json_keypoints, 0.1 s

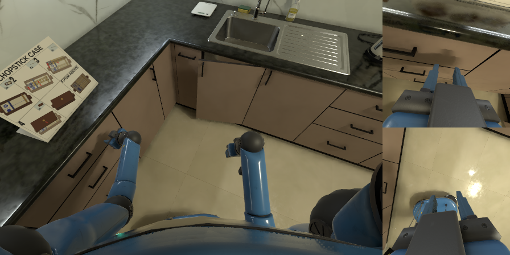R 406 -230 837, 26 -1 -97, 0 -100 1, 50. L 590 373 752, 40 72 -57, 87 -49 0, 38. Base. Head -6 57. Camera 99 -7 1564, 54 -5 -84, -10 -100 0
{"right": {"points": [374.3, -229.1, 952.8, 405.8, -195.0, 836.8, 405.6, -264.6, 837.1]}, "left": {"points": [542.0, 286.8, 820.6, 615.2, 359.0, 752.4, 564.9, 387.0, 752.4]}, "base": [0.0, 0.0, 0.000], "head": [-0.099, 1.002]}

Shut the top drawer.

{"right": {"points": [374.6, -228.9, 952.7, 406.1, -194.7, 836.7, 405.9, -264.3, 837.1]}, "left": {"points": [525.9, 256.8, 838.9, 601.2, 327.7, 770.6, 546.7, 358.2, 770.6]}, "base": [-0.1, -0.1, 0.000]}
